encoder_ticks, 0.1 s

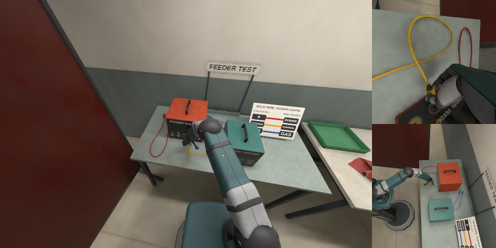R joints -28 68 83 3 -89, 626 267 865, 59 -36 -72, -13 84 -53, 6, tips 15 33 124, 15 63 125, 7 45 63. Torso joints 797. Base. Camera 18 189 1749, 67 13 -73, 19 -98 0
1726,2822,2990,2079,1034,6,15,33,124,15,63,125,7,45,63,797,0,0,2048

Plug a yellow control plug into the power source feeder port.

1730,2830,2959,2114,1049,0,19,68,107,22,28,107,6,45,64,797,0,0,2048
